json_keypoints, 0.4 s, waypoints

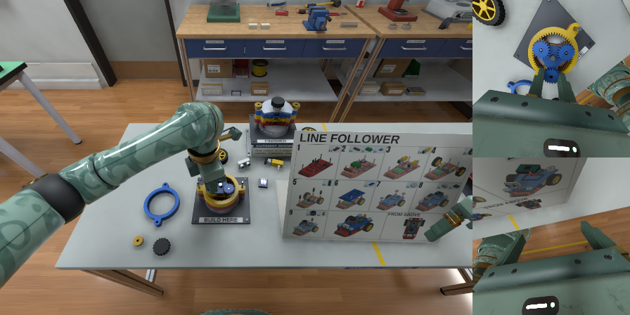R 298 -496 115, -11 0 -99, 1 -100 0, 110. L 433 68 114, 0 -1 -100, -90 -43 0, 26. Base. Head 0 50. Camera 144 0 568, 64 0 -77, 0 -100 0
{"right": {"points": [311.7, -495.5, 234.5, 297.9, -430.9, 115.0, 298.9, -560.9, 115.4]}, "left": {"points": [432.5, 69.0, 233.9, 412.1, 58.3, 113.9, 454.1, 78.1, 113.9]}, "base": [0.0, 0.0, 0.000], "head": [0.002, 0.872]}

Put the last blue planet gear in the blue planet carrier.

{"right": {"points": [311.7, -495.5, 234.4, 297.9, -430.9, 114.9, 298.9, -560.9, 115.3]}, "left": {"points": [431.4, 68.3, 231.4, 423.3, 63.2, 111.4, 441.8, 72.0, 111.5]}, "base": [0.0, -0.1, 0.001], "head": [-0.001, 0.875]}
